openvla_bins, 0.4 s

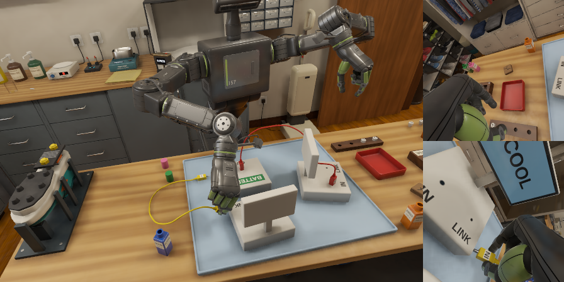R 22 181 699, -32 83 46, 26 54 -80, 6, tips 15 32 124, 16 60 124, 7 45 63, -10 43 56, -22 42 51. L 438 -159 810, 9 82 57, -66 -38 65, 17, tips 15 -25 124, 15 -69 125, 6 -43 74, -10 -40 66, -22 -39 59. Base. Camera 612, -9 -82 -57

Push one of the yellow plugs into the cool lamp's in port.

131 125 127 127 124 134 0 128 128 128 127 130 129 128 127 129 128 128 129 129 127 129 128 128 128 128 128 128 44 128 128 128 128 128 128 128 128 128 128 128 128 128 128 128 128 128 128
